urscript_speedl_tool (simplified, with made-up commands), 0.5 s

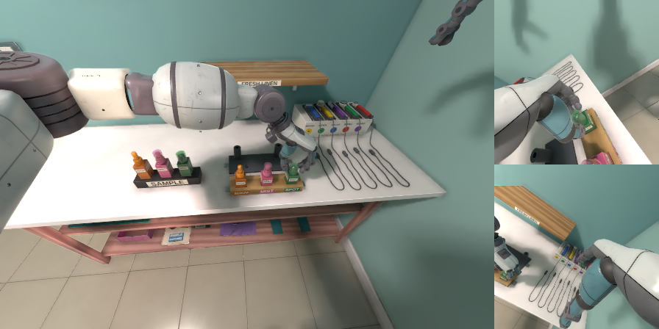R 422 54 371, 0 100 0, -10 0 100, 119, tips 21 -14 152, 30 130 154, 6 130 155. L 164 414 401, -1 100 0, -100 -1 -7, 35, tips 21 -30 153, 34 -85 154, 9 -85 155. Base. Head -5 45. Camera 518, 0 71 70, 100 0 0

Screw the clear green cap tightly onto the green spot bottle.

right: speedl(in_tool([0.000, 0.000, 0.000, 0.00, 0.00, 0.00]), a=5)
right: rq_move(0)
right: set_thumb([0.000, 0.000, 0.000])
right: set_index([0.000, 0.000, 0.000])
right: set_middle([0.000, 0.000, 0.000])
left: speedl(in_tool([0.003, -0.001, 0.000, -0.01, 0.00, -1.18]), a=5)
left: rq_move(182)
left: set_thumb([0.000, 0.000, 0.000])
left: set_index([0.000, 0.000, 0.000])
left: set_middle([0.000, 0.000, 0.000])
set_base([0.000, 0.000, 0.000])
set_head([0.00, 0.00])
